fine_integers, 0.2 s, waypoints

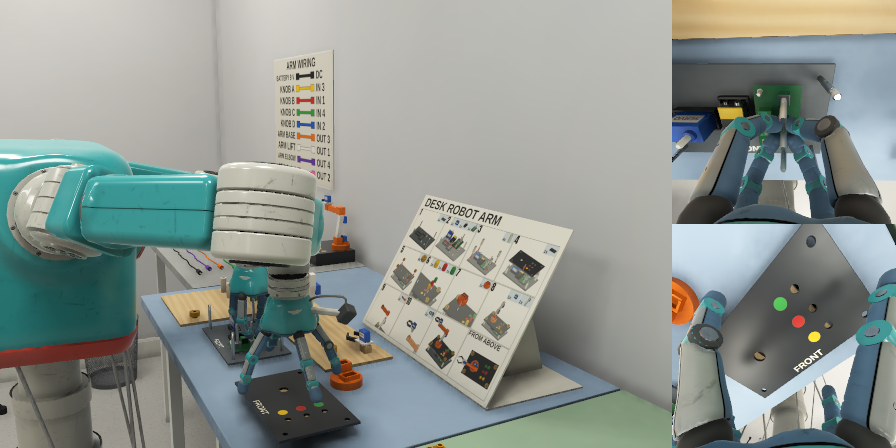R 319 -301 57, 1 0 -100, -100 1 -1, 126, tips 0 -73 123, 95 0 110, 0 72 124, -96 0 109. L 347 -38 37, 0 2 -100, 69 -72 -2, 10, tips 0 11 122, 11 0 122, 0 -12 123, -12 0 123. Base. Camera 5 -1112 450, 42 89 -19, 90 -43 -1
31929,-30148,5705,-22035,22303,-22,12610,0,-7322,12313,9497,0,10974,0,7216,12363,-9599,0,10881,34706,-3756,3681,-28976,-11638,-101,1006,0,1116,12223,1120,0,12230,0,-1231,12276,-1166,0,12270,0,0,0

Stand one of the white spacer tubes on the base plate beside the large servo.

31921,-30152,5710,-22034,22304,-25,12610,0,-7312,12317,9661,0,10815,0,7253,12349,-9572,0,10925,34679,-3766,4950,-28979,-11636,-97,1166,0,1265,12294,1279,0,12249,0,-1309,12320,-1245,0,12312,0,1,2
